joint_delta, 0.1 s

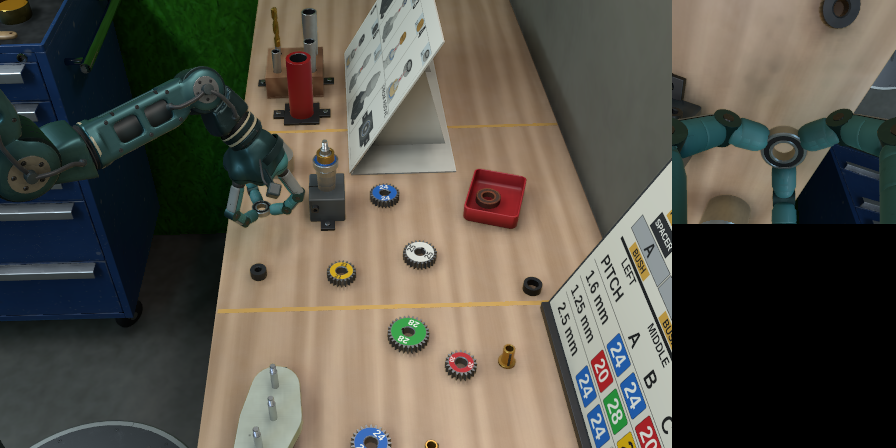R joints -12 6 89 -30 -67 -128, 463 29 44, 0 0 -100, -82 57 0, 24, tips 0 -21 134, 18 10 134, -18 10 134. Torso joints 841. Base. Camera 182 -833 858, 32 66 -68, 89 -46 -3

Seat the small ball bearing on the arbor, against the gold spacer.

R500505600518407444485t500513491i481489485m519489485 B500500500
